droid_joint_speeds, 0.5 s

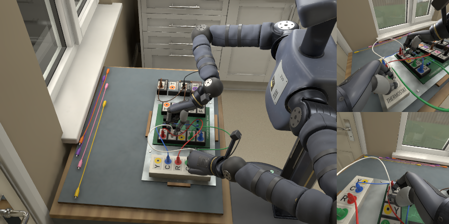R joints 80 16 -95 116 27 -80 127, 483 102 75, 17 49 -85, 98 -17 10, 0, tips 15 38 125, 16 58 126, 6 45 63, -10 43 56, -22 42 50. L joints 12 99 -34 137 77 -18 45, 381 228 74, -5 -51 -86, -97 21 -7, 0, tips 14 -38 124, 16 -59 126, 6 -45 62, -10 -43 56, -22 -42 51. Torso joints 630. Base. Camera 445 889 977, 5 -70 -71, -100 -8 1

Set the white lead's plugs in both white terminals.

[-0.02, 0.00, -0.02, 0.00, -0.03, 0.01, 0.01, 1.00, 0.000, 0.000, 0.000, 0.000, 0.000, 0.000, 0.000, 0.000, 0.000, 0.000, 0.000, 0.000, 0.000, 0.000, 0.000, -0.02, -0.01, -0.04, -0.02, -0.06, 0.03, 0.01, 1.00, -0.003, 0.007, 0.002, -0.003, -0.008, 0.003, 0.000, 0.000, 0.000, 0.000, 0.000, 0.000, 0.000, 0.000, 0.000, 0.000, 0.000, 0.000, 0.000]
